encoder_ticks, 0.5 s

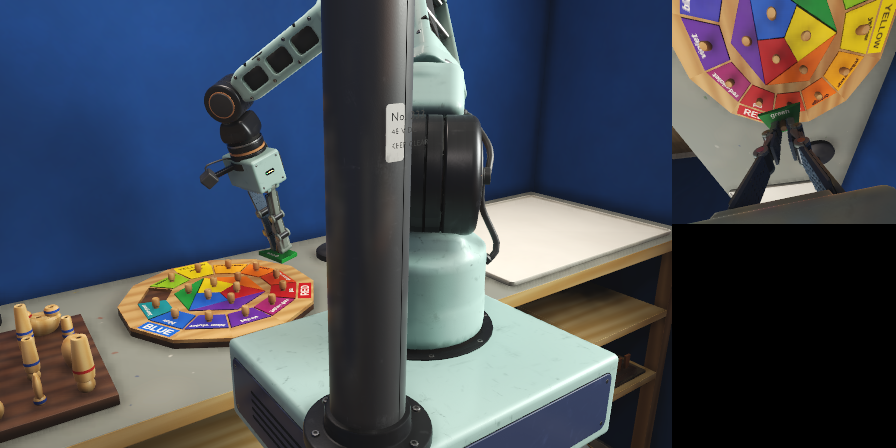R joints 42 53 56 98 -69 66 121, 558 -121 100, 4 -30 -95, 99 16 0, 12. Torso joints 361. Base. Camera -354 332 448, 80 -51 -30, -54 -84 -2
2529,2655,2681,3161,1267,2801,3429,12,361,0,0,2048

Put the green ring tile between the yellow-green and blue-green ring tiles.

2265,2753,2636,2896,1369,2965,3713,0,360,0,0,2048
